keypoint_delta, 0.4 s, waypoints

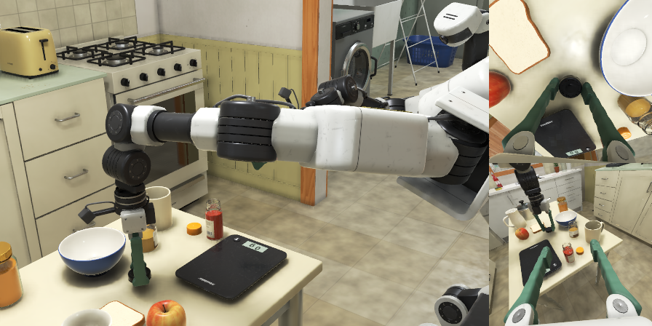R -3 531 1329, -84 37 -40, -44 0 90, 84. L -246 681 1051, 0 100 0, -25 0 97, 49. Camera 723, -1 38 92, 100 3 0

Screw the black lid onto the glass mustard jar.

R501500500 L491450530471500465525500535
